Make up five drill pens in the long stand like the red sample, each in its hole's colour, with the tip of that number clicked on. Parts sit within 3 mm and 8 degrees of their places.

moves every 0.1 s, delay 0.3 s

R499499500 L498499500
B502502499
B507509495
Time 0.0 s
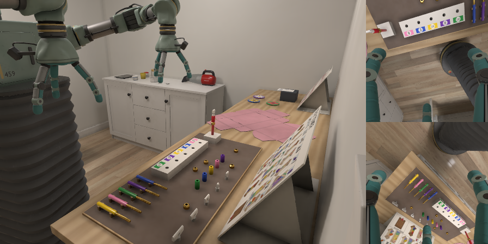C521 R422537394499600500531500595142t500418647i571541647m429541647e381487338 L484535475500600500470500405142t500582647i571459647m429459647e443481533

L500499501 B514518490
B521527484
B528534480
B534541476
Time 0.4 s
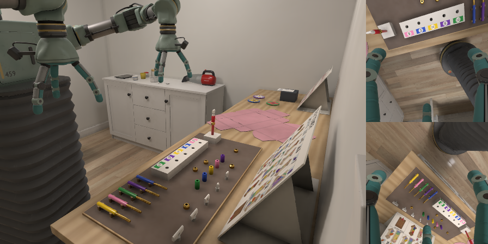C521 R425537395500600501533499595142t500418647i571541647m429541647e383487339 L488535475500600500468500405142t500582647i571459647m429459647e447481534

B539547473
B542551470
B545553468
B545554467
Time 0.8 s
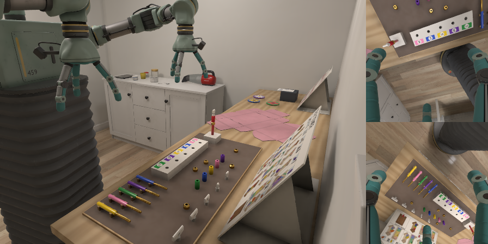C521 R438537400499600500538500592142t500418647i571541647m429541647e393487348 L506536477500600500463500407142t500582647i571459647m429459647e469481537

B545554468
B543552469
B540548471
B536544474
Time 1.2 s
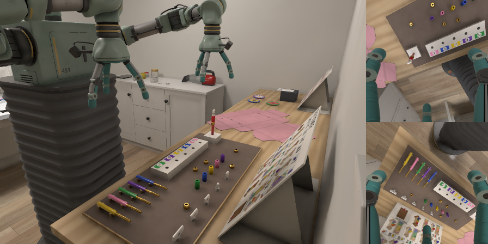C521 R456537406499600500547500588142t500418647i571541647m429541647e406487358 L531536476500600500454500411142t500582647i571459647m429459647e500481539

B531538478
B525530482
B517521487
B510513493
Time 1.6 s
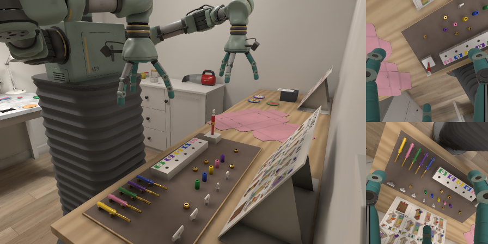C521 R472537410499600500553500585142t500418647i571541647m429541647e418487365 L552536474500600500447500415142t500582647i571459647m429459647e526481539

hold
L495497500
hold
hold
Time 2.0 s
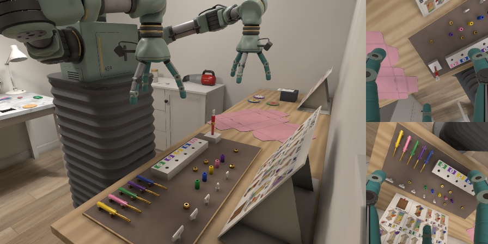C521 R478537410499600500555500583142t500418647i571541647m429541647e422487367 L559536472500600500445500416142t500582647i571459647m429459647e534481539

hold
hold
hold
hold
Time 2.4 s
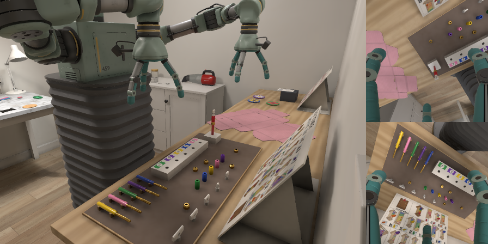C521 R477537410499600500555500583142t500418647i571541647m429541647e422487367 L558535472500600500445500416142t500582647i571459647m429459647e534481539

R497498501
hold
hold
hold
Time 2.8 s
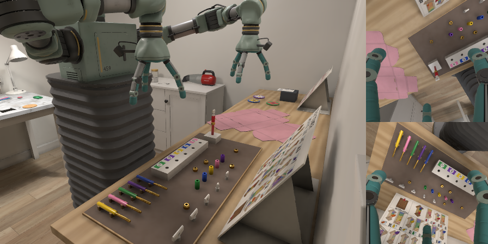C521 R477537410499600500555500583142t500418647i571541647m429541647e422487367 L558536472500600500445500416142t500582647i571459647m429459647e534481539

R499501501 L499501501
R499507501e502508500 L499507501e500509496
R499515501e501517500 L498514501e500517496
R499521500e501523501 L498521501e500524496
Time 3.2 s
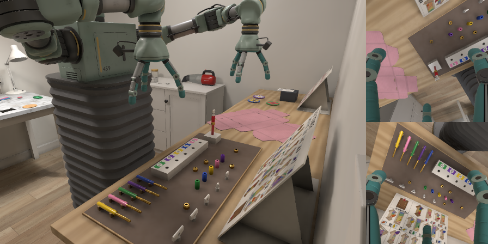C521 R477537410499600500555500583142t500418647i571541647m429541647e422487367 L558536472500600500445500416142t500582647i571459647m429459647e534481539

R499520500e501523501 L499520500e500523496
R499512500 L499512500e500515496
hold
hold
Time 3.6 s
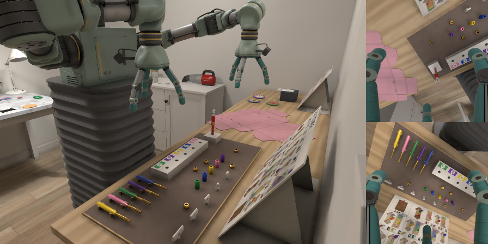C521 R477544410499600500555500583142t500418647i571541647m429541647e422493367 L558542472500600500445500416142t500582647i571459647m429459647e534488539

hold
hold
hold
R497499496500492500500t500502500i499499500m501499500
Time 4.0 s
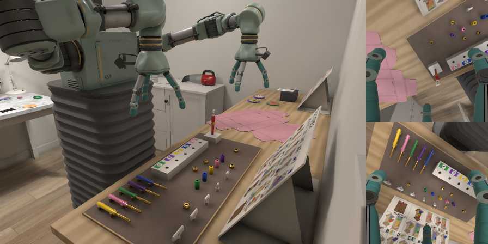C521 R477545410499600500555500583142t500418647i571541647m429541647e422495367 L558543472500600500445500416142t500582647i571459647m429459647e534489539

R495499492500484500500t500510500i492495500m508495500
R493501488500478500500t500512500i490494500m510494500
R492505487500476500500t500511500i491495500m509495500
R492508487500476500500t500507499i491495499m509495499
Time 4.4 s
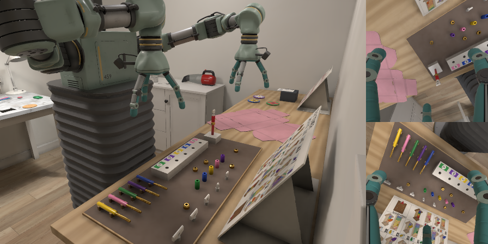C521 R476545409499600500549500587142t500421647i568539647m432539647e421494367 L558543472500600500445500416142t500582647i571459647m429459647e534489539

R493510487500476500500t500506500i491495500m509495500
R494511488500477500500t500505500i491495500m509495500
R494512488500477500500t500506500i490494500m510494500
R493512489500476500500t500507500i490494500m510494500
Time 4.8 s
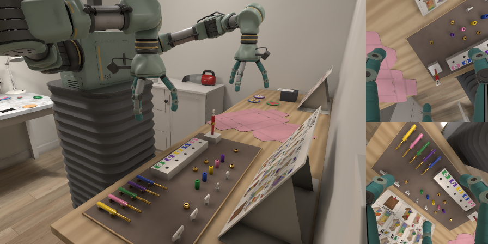C521 R474547404499600500522500598114t500434647i556532647m444532647e417495365 L558543472500600500445500416142t500582647i571459647m429459647e534489539

R493512489500476500500t500508500i490494500m510494500
R493512490500476500500t500508500i490494500m510494500
R494512490500477499500t500508500i490494500m510494500
R494513490499477499500t500508500i490494500m510494500
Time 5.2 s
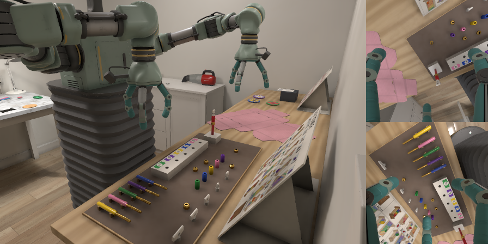C521 R472552400499600501493499600092t500442647i545525647m455525647e413496363 L558543472500600500445500416142t500582647i571459647m429459647e534489539

R495513490499476500500t500508500i489494500m511494500
R494513490500476500500t500511500i489494500m511494500
R495513490500476500500t500512500i489494500m511494500
R494513490500477500500t500512500i489494500m511494500
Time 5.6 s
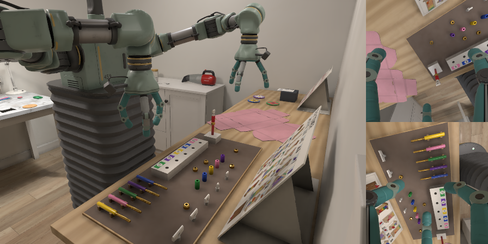C521 R471557396499600500466500594067t500452647i533519647m467519647e409498362 L558543472500600500445500416142t500582647i571459647m429459647e534489539

R494514490500477500500t500512500i495497500m505497500
R495513491500477500500t500512500i495497500m505497500
R495514491500476500500t500512500
R495514492499476499500t500510496i484491493m516491493
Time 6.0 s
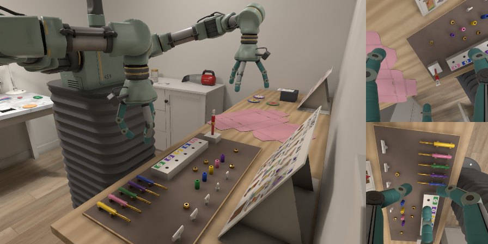C521 R469563392499600500438499578038t500468647i521512647m479512647e406500361 L558543472500600500445500416142t500582647i571459647m429459647e534489539

R495514492500476500500t500503500i499500500m501500500
R495514492500476500500t500501500
R496514492500477500500
R495515493500477500500i504502501m496502501
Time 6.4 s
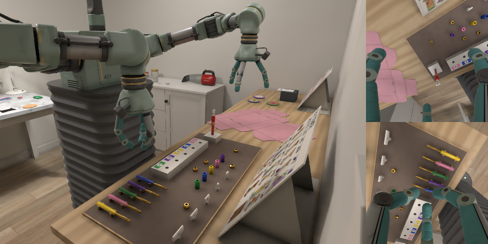C521 R468567389500600500420500560017t500479645i512507644m488507644e404502360 L558543472500600500445500416142t500582647i571459647m429459647e534489539

R495515493500477500500
R495515493500476500500
R496515493500476499500
R496515494500476499500
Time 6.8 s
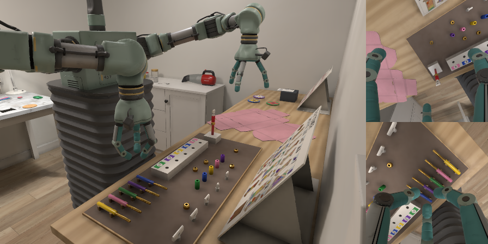C521 R466573386499600500405499532028t500478646i519511647m481511647e402504360 L558543472500600500445500416142t500582647i571459647m429459647e534489539

R496515494500476500500
R496515494499477500500
R497515495499477500500
R497516495500477500500
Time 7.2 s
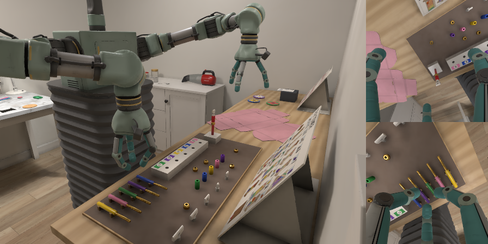C521 R465578384499600500400499507029t500478646i519511647m481511647e401506359 L558543472500600500445500416142t500582647i571459647m429459647e534489539

R497516496500476500500
R497516496500476500500
R497517496500476499500
R497516496500477499500
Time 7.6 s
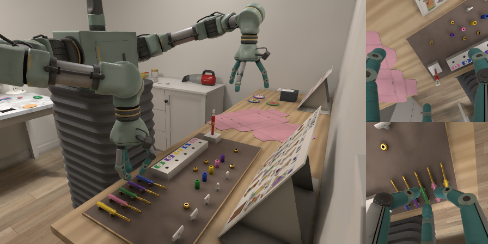C521 R464585381499600500403499476029t500478646i519511647m481511647e400508359 L558543472500600500445500416142t500582647i571459647m429459647e534489539

R497517497500477500500e503503500
R497516498500476500500
R498517498500476500500
R498516499500476500500
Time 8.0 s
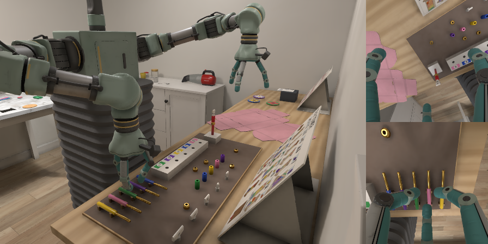C521 R464591380500600500412500453029t500478646i519511647m481511647e400510359 L558543472500600500445500416142t500582647i571459647m429459647e534489539

R498517499500477500500
R499516500500477500500
R499515500500479499500
R499510501500485499500
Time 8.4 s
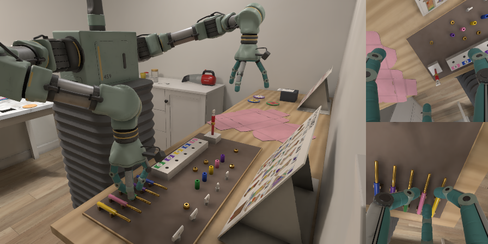C521 R463597379500600500429500429029t500478646i519511647m481511647e401511359 L558543472500600500445500416142t500582647i571459647m429459647e534489539

hold
hold
hold
hold
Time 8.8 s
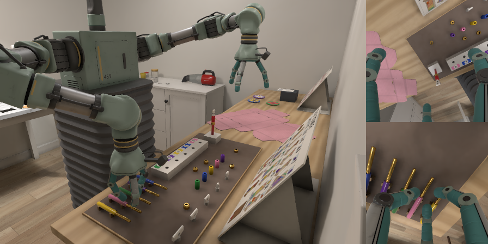C521 R463601379500600500445500417029t500478646i519511647m481511647e402513359 L558543472500600500445500416142t500582647i571459647m429459647e534489539

hold
hold
R499497501
hold
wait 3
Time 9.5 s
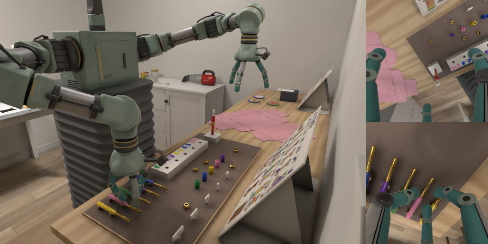C521 R463601379500600500445500417029t500478646i519511647m481511647e401513359 L558543472500600500445500416142t500582647i571459647m429459647e534489539

R500510501499500500500
R501520501
R500525501499499501500
R500521501
R500513500
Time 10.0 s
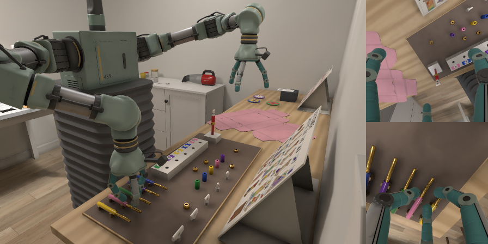C521 R463604379500600500445500417029t500478646i519511647m481511647e402514359 L558543472500600500445500416142t500582647i571459647m429459647e534489539

R499506501
R499501501
hold
hold
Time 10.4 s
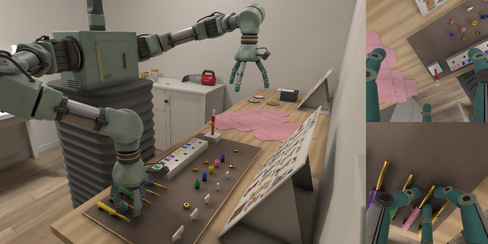C521 R463610379499600499445499416029t500478646i519511647m481511647e404518359 L558544472500600500445500416142t500582647i571459647m429459647e534489539

hold
Rt500506501i496498500m504497500
hold
Ri496498500m504498500
Rt500508499
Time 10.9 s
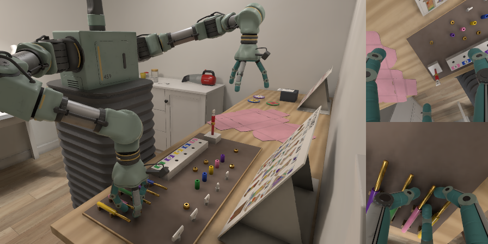C521 R463610379500600499445499416027t500479646i519511647m481511647e404518359 L558543472500600500445500416142t500582647i571459647m429459647e534489539

Rt500508498
Rt500509498
Rt500509497
Rt500508497i500498499m500498499
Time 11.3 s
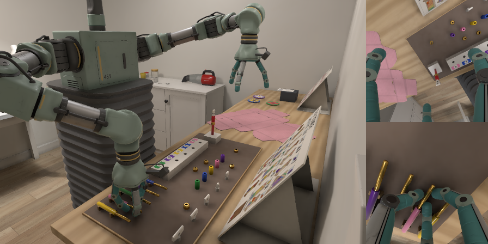C521 R463610379500600499445499416016t500488646i515509647m485509647e404518359 L558543472500600500445500416142t500582647i571459647m429459647e534489539

Rt500509497i500496499m500497499
Ri500494498m500496498
Ri500493498m501494498
Ri499492498m501493498
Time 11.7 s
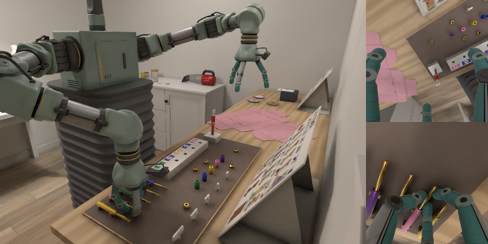C521 R463610379500600499445499416015t500491646i515511647m485510647e404518359 L558543472500600500445500416142t500582647i571459647m429459647e534489539

hold
R499497501
R499488501
R500479502500500499500
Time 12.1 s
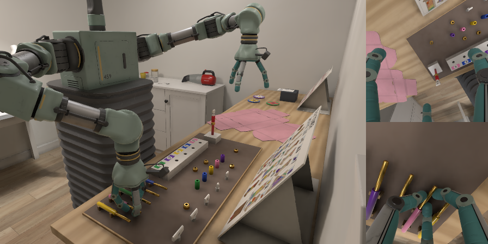C521 R463610379500600499445499416014t500491647i515510646m485509646e404518359 L558543472500600500445500416142t500582647i571459647m429459647e534489539

R503473506501496494500
R505473513502492488500
R508475519503488483500
R510476524503487482500
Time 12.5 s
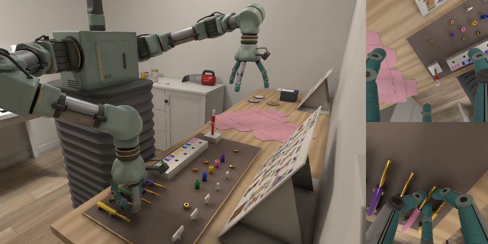C521 R464605379501600500446500416014t500491647i515509646m485509646e403515359 L558543472500600500445500416142t500582647i571459647m429459647e534489539

R512477527504486481500
R514478531504487481500
R517479534504487481500
R519479538504487481500e498504500
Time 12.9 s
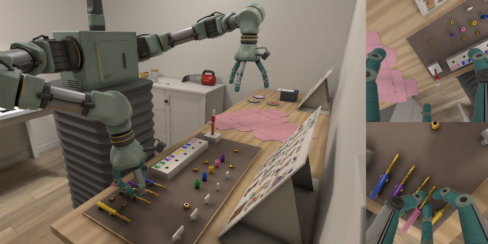C521 R468597387521598505460513409014t500491647i515509646m485509646e394514358 L558543472500600500445500416142t500582647i571459647m429459647e534489539

R520481540504486482500
R521483542504486481500
R522485544504487481500
R523486545504487481500
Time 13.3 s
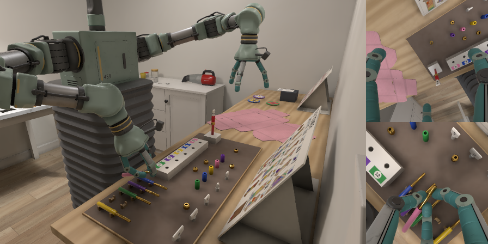C521 R475590399541590514479524405014t500491647i515509646m485509646e392516358 L558544472500600500445500416142t500582647i571459647m429459647e534489539

R524486547504487481500
R524487548503487481500
R524488549503487481500e524522505
R525488549504487481500
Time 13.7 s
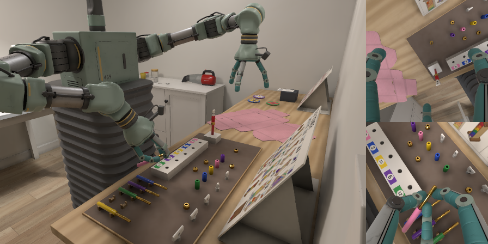C521 R483585414557578526501531405014t500491647i515509646m485509646e395521358 L558543472500600500445500416142t500582647i571459647m429459647e534489539

R525488548504486481500
R525490548504486481500
R524490547503487481500e522543514
R524491546504487481500e520549518
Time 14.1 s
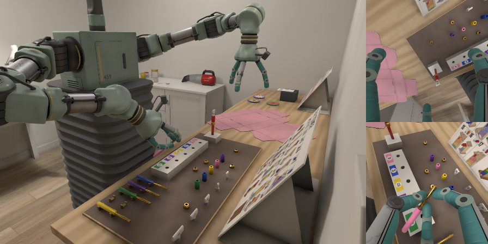C521 R492581431567563539523532408014t500491647i515509646m485509646e404530360 L558543472500600500445500416142t500582647i571459647m429459647e534489539

R524492544504487481500e518551521
R523493542504487481500e518546523
R522495540504487481500e518541524
R521497539504487481500e518536524
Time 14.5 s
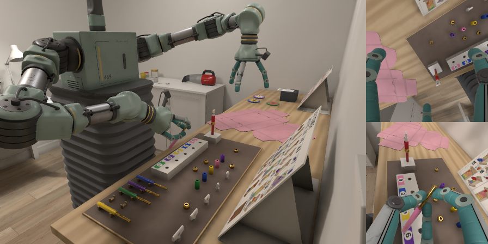C521 R501578448572545553544529415014t500491647i515509646m485509646e411545366 L558544472500600500445500416142t500582647i571459647m429459647e534489539

R520499536503487481500e520529523
R518500533503488481500e524516519
R517501530504488481500
R514503527504487481500
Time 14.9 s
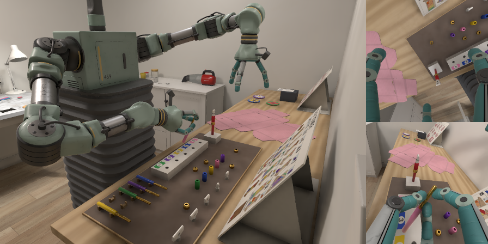C521 R509576462570526566563520425014t500491647i515509646m485509646e417558374 L558543472500600500445500416142t500582647i571459647m429459647e534489539

R512504523504487481500
R509504518503488483500
R505502511502491488500
hold
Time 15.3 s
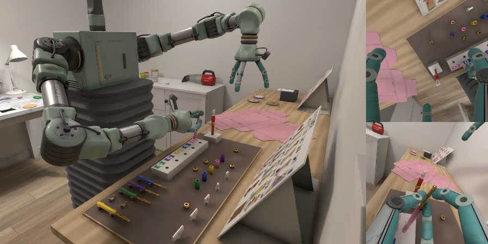C521 R515577472563508577577507436014t500491647i515509646m485509646e427558379 L558543472500600500445500416142t500582647i571459647m429459647e534489539

hold
R498498501
hold
hold
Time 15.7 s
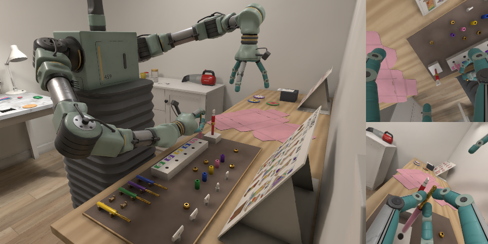C521 R516577475557500582582500443014t500491647i515509646m485509646e432556381 L558544472500600500445500416142t500582647i571459647m429459647e534489539

hold
R497506499501500499500
R496512498501500498500
R496514498
R498510499
R498507500500500499500
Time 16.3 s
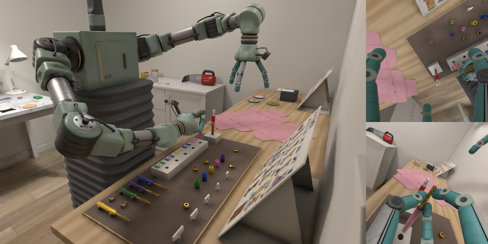C521 R516579475557499582582500443014t500491647i515509646m485509646e432558382 L558543472500600500445500416142t500582647i571459647m429459647e534489539

R499508501
R499509500
R499510500
R498511500
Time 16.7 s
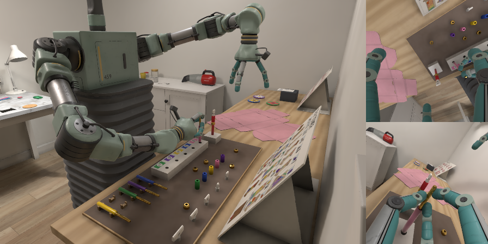C521 R516583474557498582582499443014t500491647i515509646m485509646e432560383 L558543472500600500445500416142t500582647i571459647m429459647e534489539

R498510500
R498508500
R499505500i500499500m500499500
Rm501499501
